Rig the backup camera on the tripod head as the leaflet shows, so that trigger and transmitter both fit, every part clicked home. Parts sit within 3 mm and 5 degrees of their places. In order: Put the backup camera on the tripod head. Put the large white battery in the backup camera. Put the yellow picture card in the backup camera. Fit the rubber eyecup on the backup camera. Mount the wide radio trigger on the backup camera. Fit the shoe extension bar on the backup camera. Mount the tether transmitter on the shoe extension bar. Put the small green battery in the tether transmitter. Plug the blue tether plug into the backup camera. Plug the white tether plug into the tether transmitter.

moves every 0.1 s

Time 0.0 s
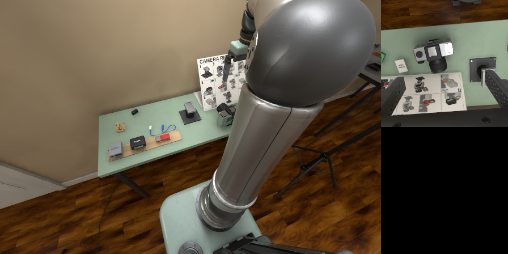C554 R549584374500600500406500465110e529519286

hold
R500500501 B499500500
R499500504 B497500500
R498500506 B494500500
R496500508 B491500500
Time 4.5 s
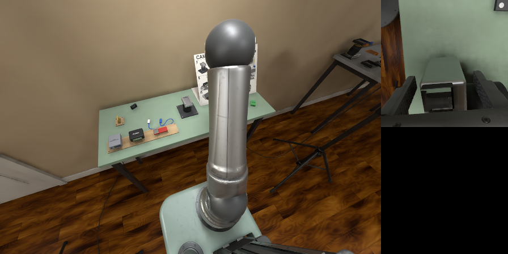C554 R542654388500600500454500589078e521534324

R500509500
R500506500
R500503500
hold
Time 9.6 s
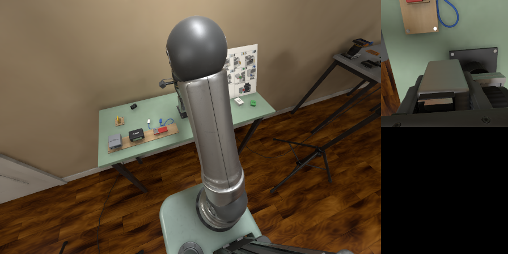C554 R491636385500600500465500594048e504529309

R500499503
R499498504
R498498505
R498498505
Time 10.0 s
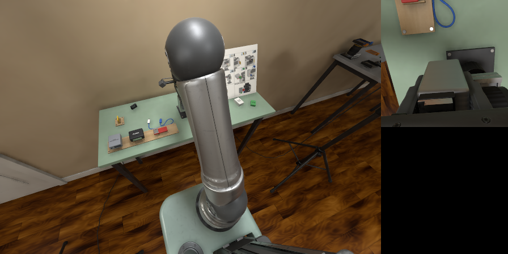C554 R490636387500600500466500594048e503530310

R498498506
R498498506
R499498506
R499498506
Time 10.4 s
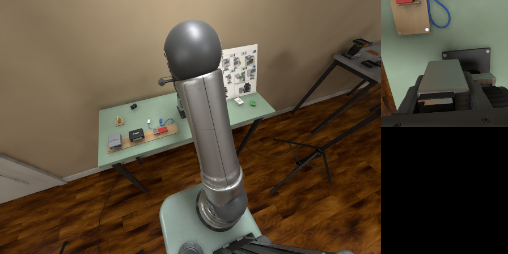C554 R489636389500600500466500594048e502531312

R499498506
R499498506
R499498506
R499498506
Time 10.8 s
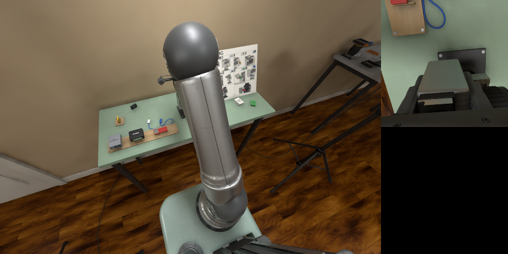C554 R489636392500600500466500594048e501532314

R499498506
R499498506
R499498506
R499498506
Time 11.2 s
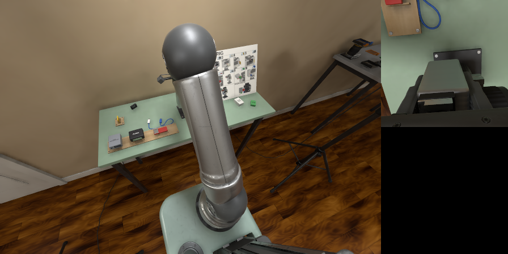C554 R488636394500600500466500594048e501533316

R499498506
R498498506
R499498506
R499498506
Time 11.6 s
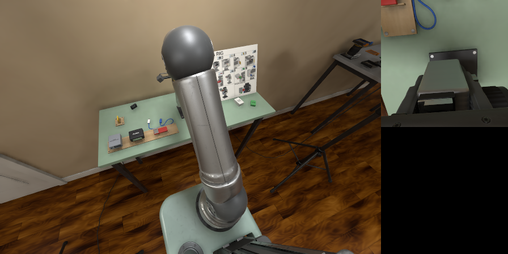C554 R487636396500600500466500594048e500535317

R499498506
R499498506
R499498506
R498498507
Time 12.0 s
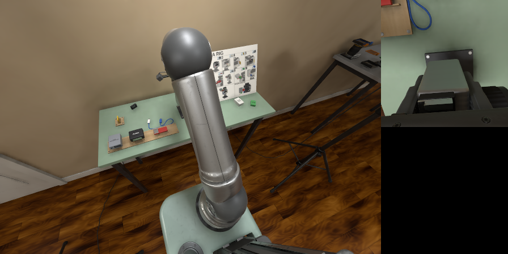C554 R486636399500600500466500594048e499536319

R498498506
R499498506502499499500
R499498506503498500500
R498498508505497500500
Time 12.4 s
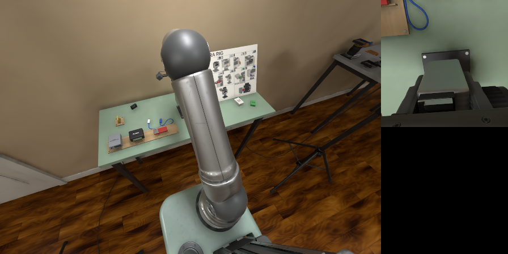C554 R485636400500600500465500594048e499537321

R497498510505497501500
R500498501501500499500
hold
hold
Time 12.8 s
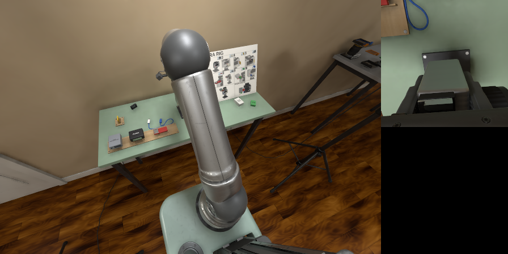C554 R486636400501600500466500594048e498537320

hold
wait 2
R497498509505497501500
R495498515509494502500
R493498519511492503500
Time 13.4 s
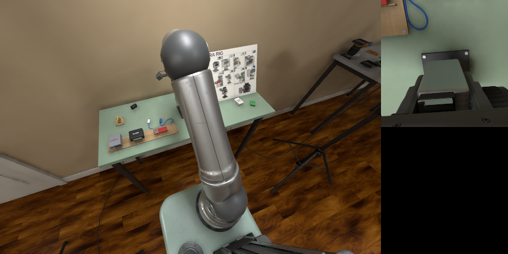C554 R485636401500600500465500594048e498537321

R493499521512491503500
hold
R494499520
R496499514508497501500
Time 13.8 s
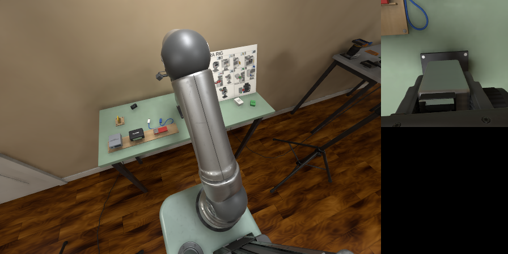C554 R485636401500600501463499593049e498537322

R499499508504500500500
R500499504502501499500
R500499502501501500500
R500499501
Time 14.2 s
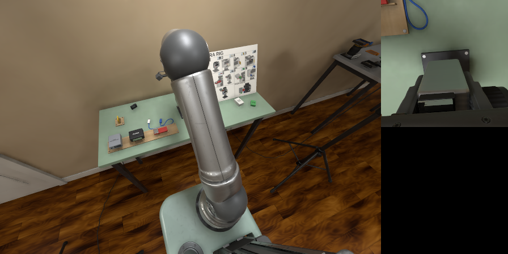C554 R485636400501600500465500594048e498537320

R500499502501500500500
hold
hold
R500497500501500499500
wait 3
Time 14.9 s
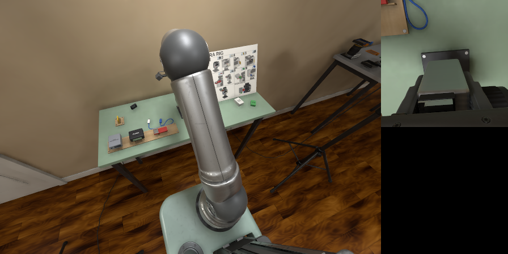C554 R485636400502600501465500594048e498537320

R500500500500500500520
hold
hold
hold
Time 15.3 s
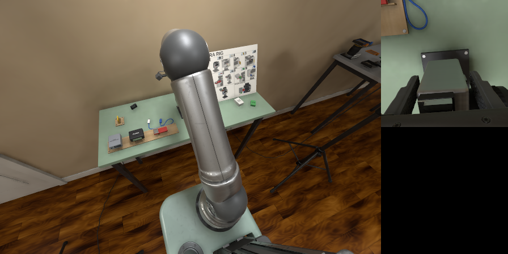C554 R485636400501600501465500594068e498537320

hold
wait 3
R499501500500500501500
hold
R499500500500500501500
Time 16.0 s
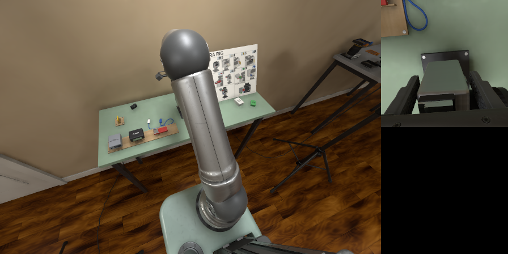C554 R485636400501600501465500594068e498537320

hold
hold
R501486501
R501471501
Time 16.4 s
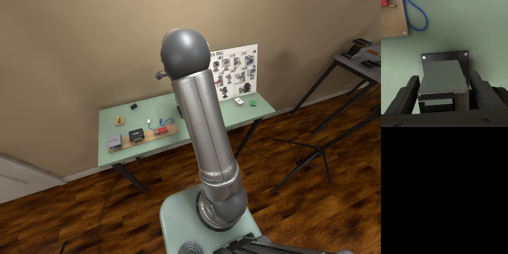C554 R485634400500600500465500594068e499536319

R501460500
R502455500500499500500
R511457500501495499500
R523465502503490499500
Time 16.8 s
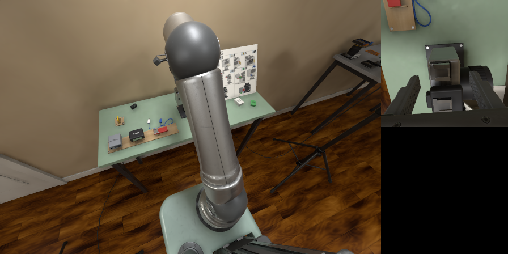C554 R487616400500600501462499593068e503532314

R538480504505484498500
R550494504506480498500
R554502505506478497500
R553505505506477497497
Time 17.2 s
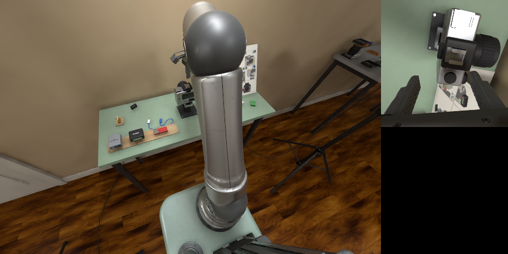C554 R507611402502599510438493578068e512527310

R552509505507476497500
R552513505507476497500
R550518505507477497500
R548522505507477497496
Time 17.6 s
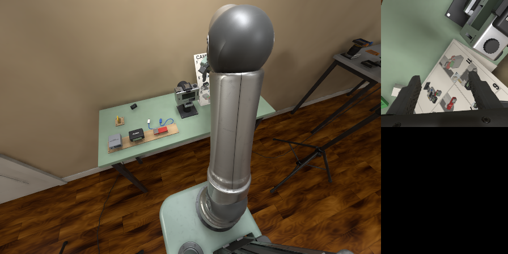C554 R530617405500598521414489550065e521526308

R547525504507477497500
R545527504507477497500
R544527504507477497500
R545527504507477497497
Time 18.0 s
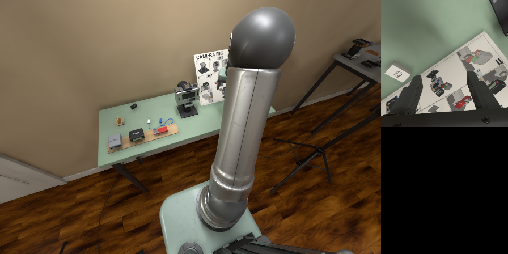C554 R550628406495595531402490516061e531528313

R545527503507477497500
R545527503506477497500
R545526503506477497500
R545526504507477498500
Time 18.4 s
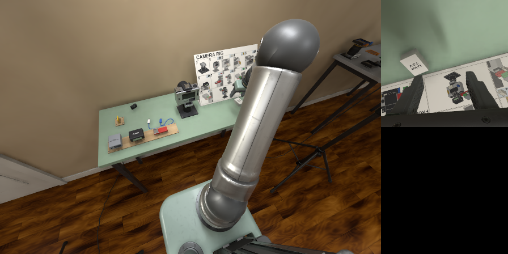C554 R570640408487592536402494481058e548534319

R544526504507478498500
R539526504507480497500
R524525506505486498500
R510522508502493499500
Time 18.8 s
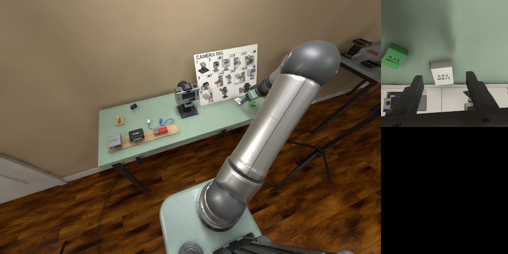C554 R586652410479589540411499454058e566544323

R501514506
hold
hold
hold
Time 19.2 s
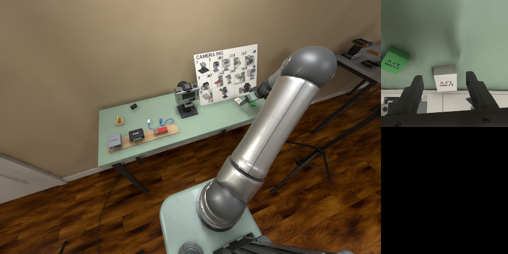C554 R586655411478589540412500452058e568546325

R497510505
R494519510
R494520510
R496514507
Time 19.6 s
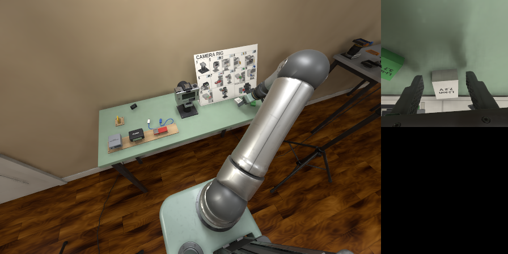C554 R584661414478589539412500452058e569550328

R498509505
R498507503
R499503501
hold
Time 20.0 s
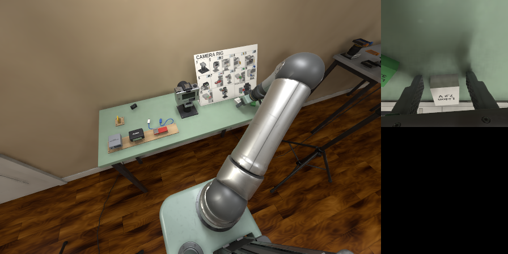C554 R583664416478589540412500452058e570552330

R500500500500500500460
R500500500500500500460
R500500500500500500460
R500500500500500500490
R500500500500500500490
R500500500500500500490
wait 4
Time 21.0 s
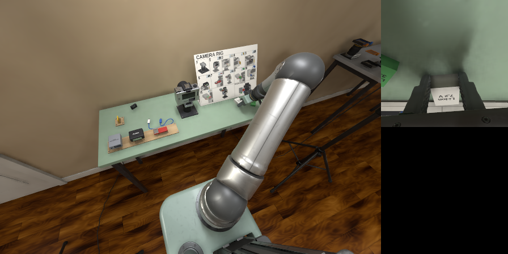C554 R583664416478589540412500452037e570552330

R496489498
R489479495
R475476488501501500500
R462480482500503500500
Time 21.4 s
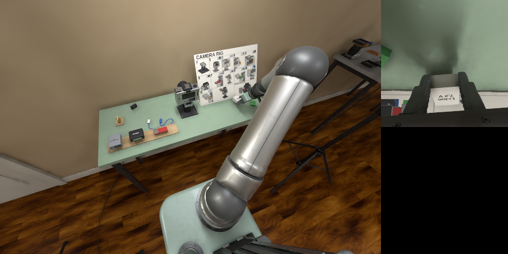C554 R578658413478589540412500452037e565546326

R455481479500503500500
R453482479500502501500
R453483478500502501500
R453484478499503500500
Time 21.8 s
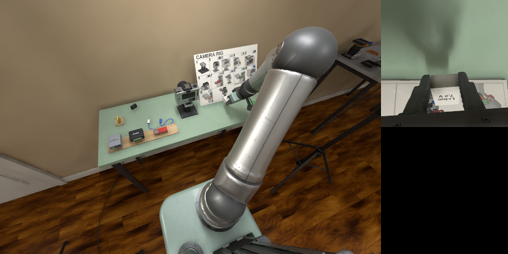C554 R558650404480589541410500456037e554534317

R453485479499503500500
R453487479500502500500
R452488478500502500500
R452489477500503501500
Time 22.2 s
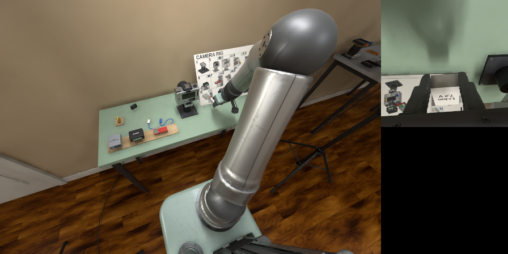C554 R537644394482589542408500460037e541526307

R452491477500503501500
R453492478500502500500
R455494482500502500500
R461495488500502500500
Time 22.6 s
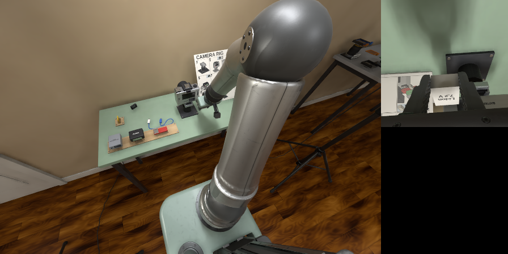C554 R516640385484589543407500464037e530522298

R474498499
R486500507
R495500507
hold
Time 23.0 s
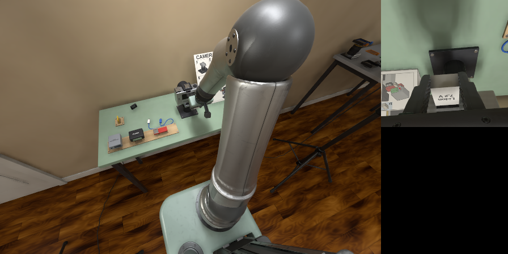C554 R508640386484589543406500465037e526522299

R500500500
hold
hold
R499500502500501500500
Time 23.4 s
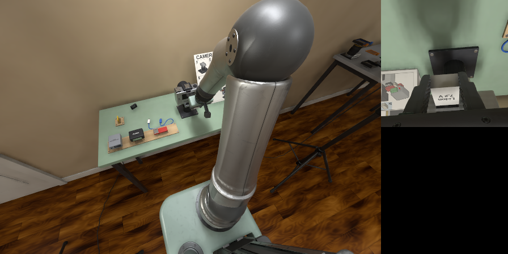C554 R508640386484589543406500465037e526522299

R498500504499501500500
R498500505
R498500506
R498500506
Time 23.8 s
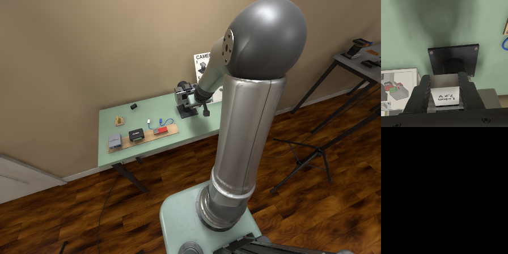C554 R507640388484589542406500466037e525522301

R498500505
R498501506
R498500505
R498500505
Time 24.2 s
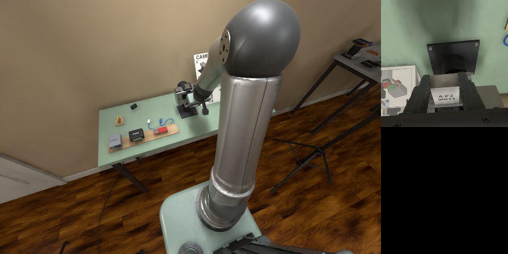C554 R507640390485589542406500466037e524523302

R498500506
R498500505
R498500505
R498501506
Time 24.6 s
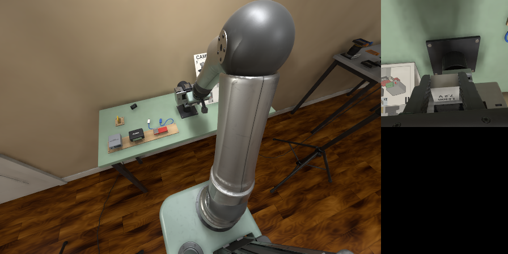C554 R506640392484589542406500466037e523524304

R498501506
R498501505
R498501505
R498501507
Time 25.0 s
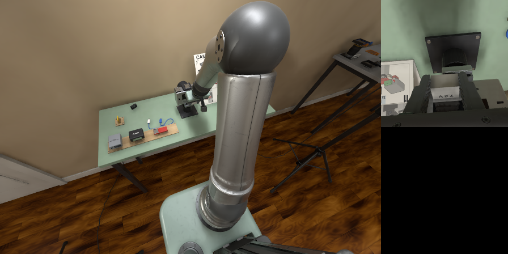C554 R505640394484589542406500466037e523524306

R497501508
R497501508
R497501507
R497501507
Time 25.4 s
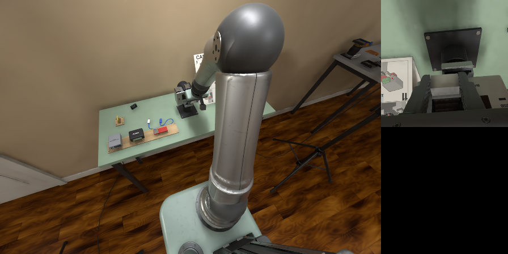C554 R504640397485589542406500466037e522525307

R497501507501500501500
R497501508
R497500508
R500501501500500500500
